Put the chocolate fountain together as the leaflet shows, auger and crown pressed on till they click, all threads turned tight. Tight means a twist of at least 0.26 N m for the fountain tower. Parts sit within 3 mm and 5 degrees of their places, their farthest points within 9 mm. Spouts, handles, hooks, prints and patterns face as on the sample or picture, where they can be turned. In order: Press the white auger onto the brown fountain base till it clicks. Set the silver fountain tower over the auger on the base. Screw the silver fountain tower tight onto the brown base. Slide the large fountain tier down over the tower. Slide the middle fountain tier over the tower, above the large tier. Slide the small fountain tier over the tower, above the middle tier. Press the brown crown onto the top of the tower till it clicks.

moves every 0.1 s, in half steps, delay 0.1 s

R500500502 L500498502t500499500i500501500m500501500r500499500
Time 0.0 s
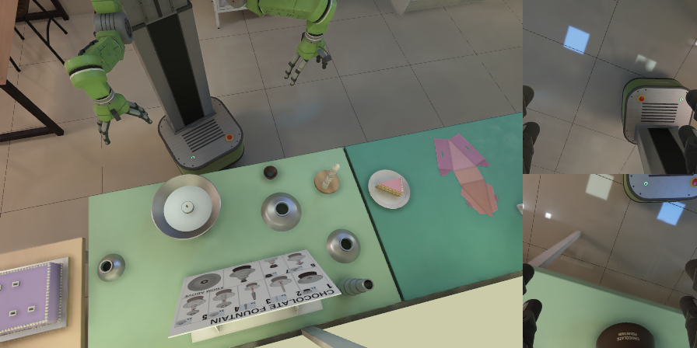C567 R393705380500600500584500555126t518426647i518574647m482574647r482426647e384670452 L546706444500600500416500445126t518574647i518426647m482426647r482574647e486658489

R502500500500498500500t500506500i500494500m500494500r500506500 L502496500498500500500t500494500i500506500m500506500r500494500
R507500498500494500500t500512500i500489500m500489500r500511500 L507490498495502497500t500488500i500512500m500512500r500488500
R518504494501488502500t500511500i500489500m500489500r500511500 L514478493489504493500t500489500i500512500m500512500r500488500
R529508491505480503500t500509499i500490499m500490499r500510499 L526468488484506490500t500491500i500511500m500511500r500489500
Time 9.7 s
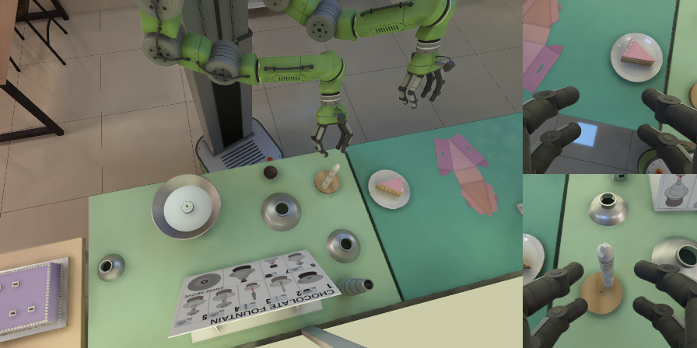C567 R562703360515575436403500477043t518470647i518529647m482529647r482471647e476661408 L629682395520587454408500460053t518535647i518466647m482466647r482534646e554660453

R499510496479500495500t500502500i500498500m500498500r500502500
R501512496469500492500t500501500i500498500m500498500r500502500
R501516494463500491500t500505499i500494499m500494499r500506499
R501516494461498491500t500501500i500499500m500499500r500501500
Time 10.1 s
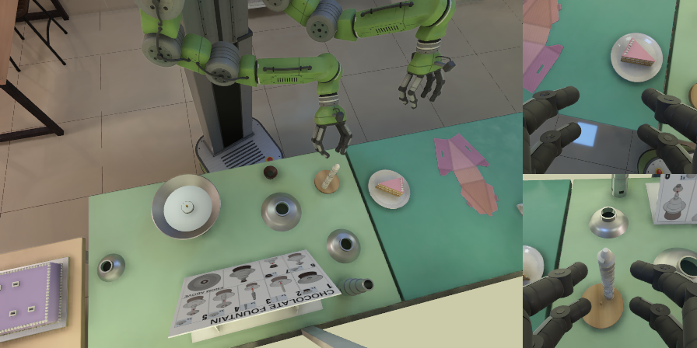C567 R562705359517565426403500478036t518474646i518526646m482526646r482474646e474664410 L629682394520587454408500460053t518535647i518466647m482466647r482534646e554660453

R500518492459498490500t500504500i500494499m500494499r500506499
R500518492459500490500t500499501i500502501m500502501r500498501
R502518490459500490500
R503518488461500491500
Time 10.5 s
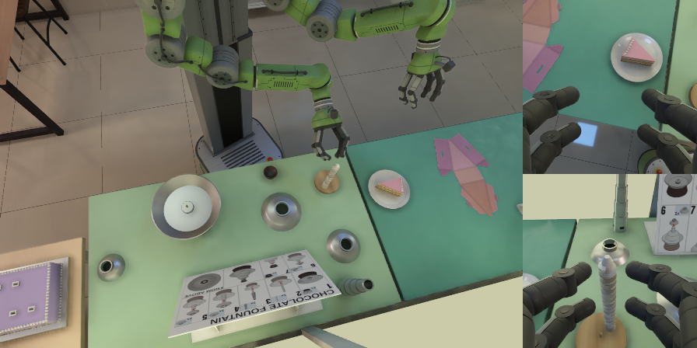C567 R563708357521540411403500477028t518477646i518521646m482521646r482479646e474669412 L629682395520587454408500460053t518535647i518466647m482466647r482534646e554660453

R503516480465500492500t500499500
R504514476469498492500t500503500i500497500m500497500r500503500
R502510476477498494500t500504499i500495499m500495499r500505499
R500506482484500496500t500502500i500498500m500498500r500502500
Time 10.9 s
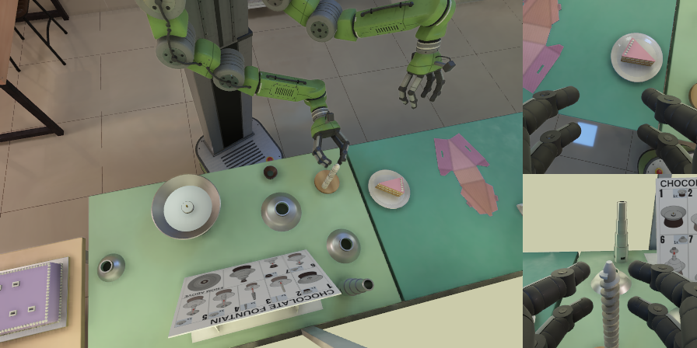C567 R565711353523515404403500477032t518476647i518524647m482524647r482476647e479672412 L630682395520587454408500460053t518535647i518466647m482466647r482534646e554660453

R500500492493500496500t500503499i500496499m500496499r500504499
Rt500500501i500501500m500501500r500500501
hold
R498498501500500500500t500499500i500501500m500501500r500499500
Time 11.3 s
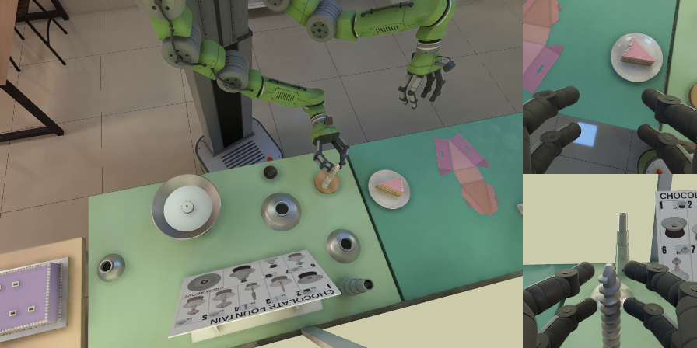C567 R565712350523507403403500477025t518480647i518520646m482520646r482480647e481673411 L629682394520587454408500460053t518535647i518466647m482466647r482534646e554660453

hold
R499498498
R499496494
Rt500504500i500496500m500496500r500505500
Rr500504500
